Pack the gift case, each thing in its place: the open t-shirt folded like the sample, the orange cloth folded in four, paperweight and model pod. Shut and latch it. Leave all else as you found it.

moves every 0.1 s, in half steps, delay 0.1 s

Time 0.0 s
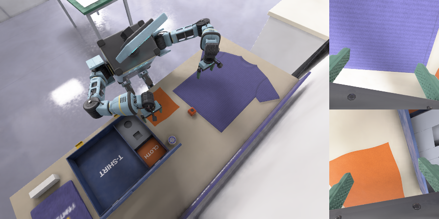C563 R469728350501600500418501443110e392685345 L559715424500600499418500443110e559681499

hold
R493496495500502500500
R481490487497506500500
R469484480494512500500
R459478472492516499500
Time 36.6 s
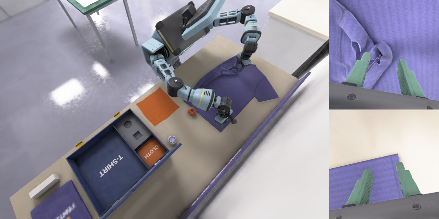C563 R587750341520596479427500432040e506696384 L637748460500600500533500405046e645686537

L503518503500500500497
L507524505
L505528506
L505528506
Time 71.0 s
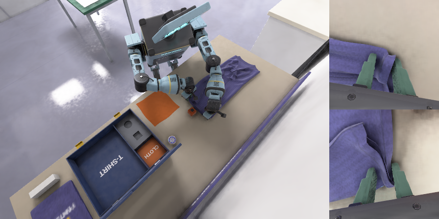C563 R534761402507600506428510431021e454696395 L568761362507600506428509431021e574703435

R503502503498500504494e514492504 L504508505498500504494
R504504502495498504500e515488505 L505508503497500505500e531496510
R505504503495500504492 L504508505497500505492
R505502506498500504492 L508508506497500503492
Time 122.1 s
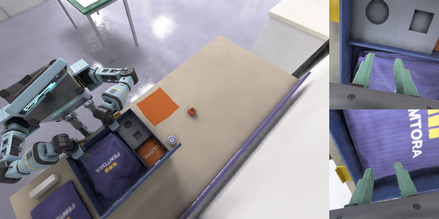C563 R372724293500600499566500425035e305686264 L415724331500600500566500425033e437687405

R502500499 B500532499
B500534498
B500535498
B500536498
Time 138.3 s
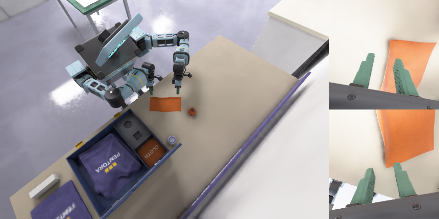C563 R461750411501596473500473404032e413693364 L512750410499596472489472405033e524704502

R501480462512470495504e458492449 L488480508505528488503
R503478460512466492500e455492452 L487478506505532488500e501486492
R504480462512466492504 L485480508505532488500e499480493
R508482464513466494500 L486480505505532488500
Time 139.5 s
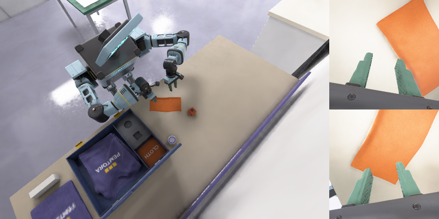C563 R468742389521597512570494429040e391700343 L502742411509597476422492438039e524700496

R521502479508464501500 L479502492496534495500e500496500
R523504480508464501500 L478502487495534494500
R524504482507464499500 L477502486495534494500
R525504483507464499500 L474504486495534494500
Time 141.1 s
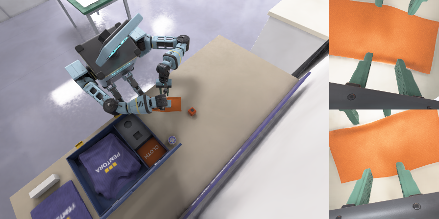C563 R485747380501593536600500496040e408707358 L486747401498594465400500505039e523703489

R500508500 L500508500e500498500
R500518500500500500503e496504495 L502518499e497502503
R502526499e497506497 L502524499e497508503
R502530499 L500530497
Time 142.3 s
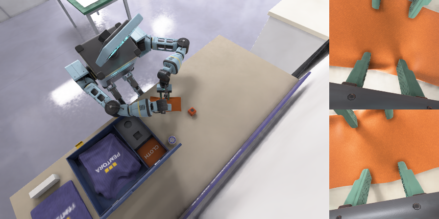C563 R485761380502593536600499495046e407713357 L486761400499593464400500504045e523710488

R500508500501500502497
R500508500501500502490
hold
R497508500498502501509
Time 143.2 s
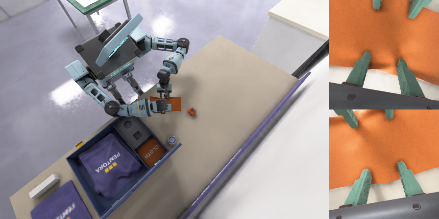C563 R485761380502593536600499495043e407714357 L486761400499593464400501505043e523710488

hold
L500504500501500502500
hold
hold
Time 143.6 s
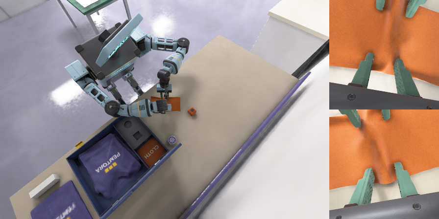C563 R485761380502593536600500495035e407714357 L487761400499593464400500505035e523710489

R500504500498500501496 L498504501500500500496
hold
hold
R499504498500500500495 L500504500501500502495
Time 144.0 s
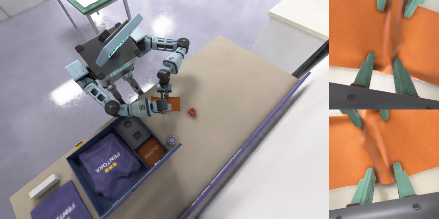C563 R485761380502593536600500495031e407713358 L486761400499593464400501505031e523710489

hold
hold
R500504500501500502495 L500504500500500500496
hold
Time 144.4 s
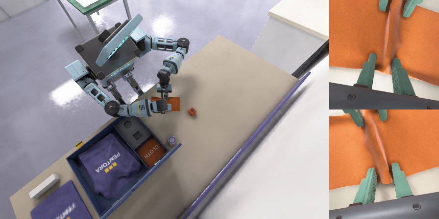C563 R485761380502593536600499495022e407714357 L487761400499593464400500504022e523710489

hold
R500506500500500500495 L500504500501500502495
hold
R499504498
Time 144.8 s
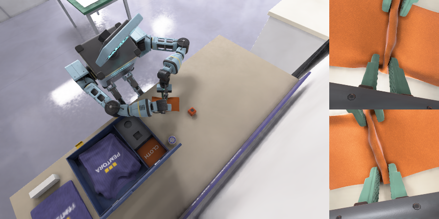C563 R485761380502593536600499495017e407714357 L487761400498593464400500504018e523710489

R499504498498500501496 L498504501500502500495
hold
L501504502
R500504500500500500493 L501504502503498500494
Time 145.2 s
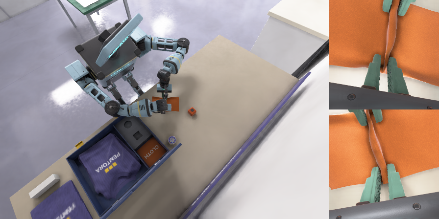C563 R485761380502593536600500495013e407714357 L486761400498593463400500505013e523710489

R500504500500500500493 L501504502503498500494
R499504498501500502495 L500504500500500500495
R499504498501500502495
hold
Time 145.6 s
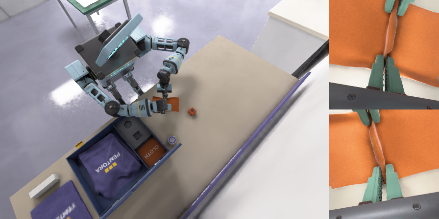C563 R485761380502593536600500495008e407714357 L486761400499593464400500505002e523710489

R499504498498500501500
hold
hold
hold
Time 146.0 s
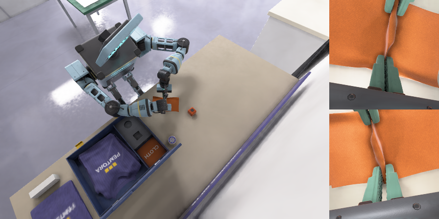C563 R485761380502593536600500495008e407714357 L486761400499593464400500505002e523710489

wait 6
L501502502
R502500499 L501500502
L500498500
R499498498 L500496500
R499496498 L498496501
L500496500
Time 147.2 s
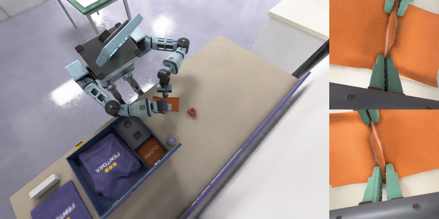C563 R485761380502593536600500495008e407713358 L486760400498593464400500505002e523710489

R500496500
hold
hold
hold
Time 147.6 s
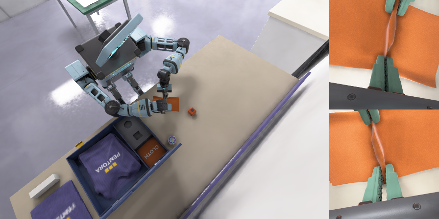C563 R485760380502593536600500495008e407713357 L487760400498593464400500505002e523710489

R502494499 L498492501
R502486499 L498484501
R500476500 L501476502
R500470500 L501470502e501478502
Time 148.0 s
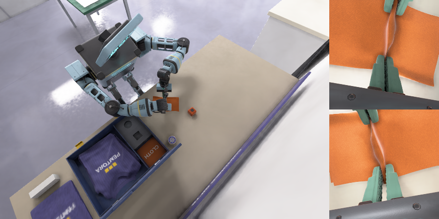C563 R485758380502593536600500495008e408712358 L486758400498593464400500505002e523708489

R499464498 L501464502
R499460498500502500500 L500460500501502502500
R499456498e500472497 L502458499
R500456500500502500500e502468499 L502456499502502499500
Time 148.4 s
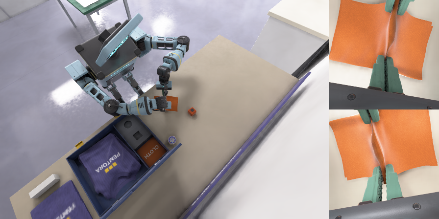C563 R485750380502593536600500494008e408707357 L486750400498593464400500506002e523703488

R500456500 L501456502
R499458498500504500500 L501458502500502500500
R499456498500504500500 L502458499500504500500
R499456498500504500500 L502456499500506500500
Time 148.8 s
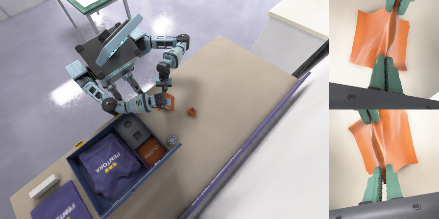C563 R485740380503593536600500492008e408702357 L487740400497593464400500507002e523699488

R495454497499508498500 L500454494500508500500
R491452492499514498500 L501452492502512499500
R485452486500520497500 L498450486502518496500
R481452485502522496500 L497452481500524494500e494472478
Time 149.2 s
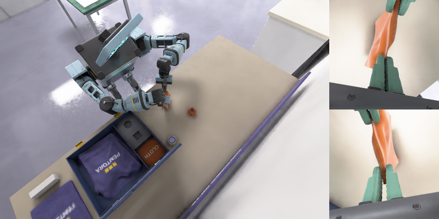C563 R484730379507593535599499484008e404697354 L487729399495594465401501515002e523695485

R477454483499526496500 L497454479499526496500
R477456483499528496500 L496456477500528494500
R479462482499528496500 L496462474500528494500
R479466482499526496500e465480475 L496466474500526494500
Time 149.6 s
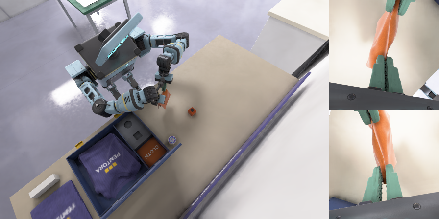C563 R479720375517593532593495465008e396693347 L486719394492594466406505535002e521690479

R477468480498526494500e462480475 L496468471498526494500
R476470479496528493500e458486476 L495470470496528493500e488484468
R475470477496530493500e456484477 L494472466496530493500e488480471
R473476476495530494500 L492476464496530493500
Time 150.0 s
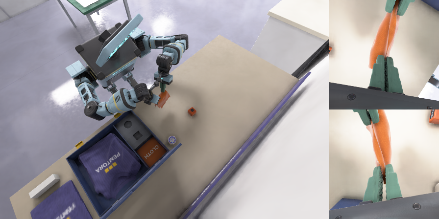C563 R474713371527593525584490446007e387689342 L485712388490594467416509554002e518687472

R476482476495528494500 L492482464496528493500
R479484479495526494500 L492486467493526492500
R483488483496520495500 L493488474495522494500
R487492488497516497500 L496492480496516495500
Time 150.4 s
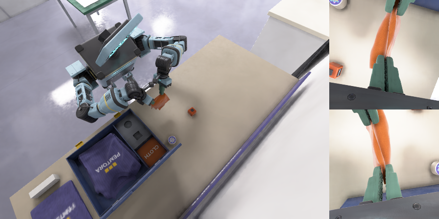C563 R468709365537592515569484429007e379687338 L483708380487593466431516571002e516686465

R493496492 L498496489
L500500497500502500500
hold
hold
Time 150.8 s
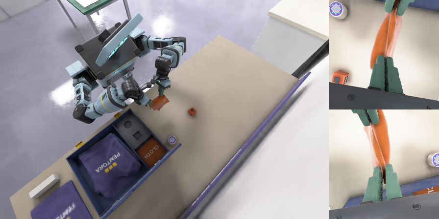C563 R467708364538592513566483427007e378687338 L483708378487593466434517573002e515686464

hold
hold
hold
hold
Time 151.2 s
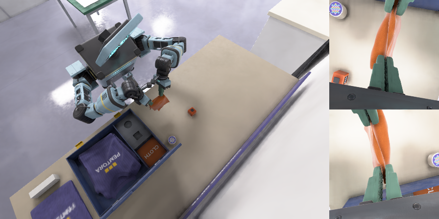C563 R467708364537592513566483427007e378687338 L482708378487593466434517573002e515686464

hold
hold
B501498500
B503494500
B507488500
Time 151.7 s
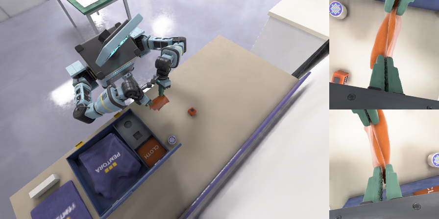C563 R467708364537592513566483427007e378687337 L482708377487593466434517573002e515686463

B510483501
B512478501
B514474501
B516471501
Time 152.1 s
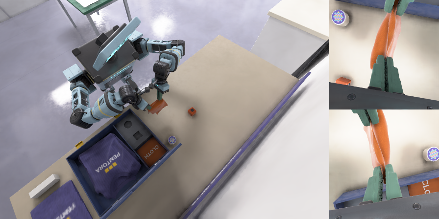C563 R464708354537592513567483427007e375687327 L479708368487593466433517573002e511686454

B518468501
B519466501
B519465501
B520464501
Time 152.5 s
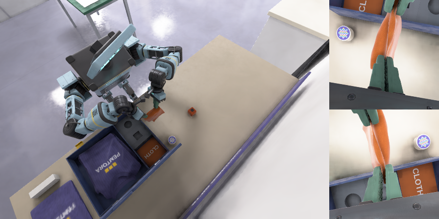C563 R459708338537592513567483428007e369687311 L474708352487593466433517572002e506686438

R498500501 B520464501
B519465501
B518467500
B517469500
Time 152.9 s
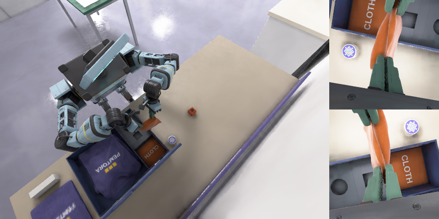C563 R453708322537592513567483428007e364687294 L468708335487593466433517572002e500686422

B516472501
B514476501
B511480501
B508485500
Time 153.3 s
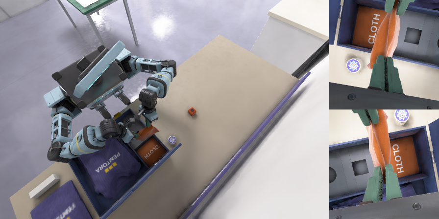C563 R449708309537592513567483428007e360687283 L464708323487593466433517572002e496686410

B505490500
B502495500
hold
hold
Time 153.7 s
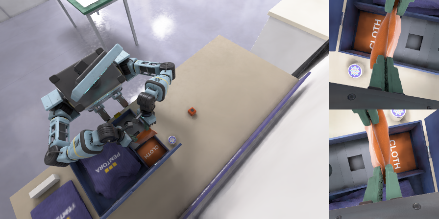C563 R448708307537592513567483428007e359687280 L463708321487593466433517572002e495686407

hold
hold
hold
hold
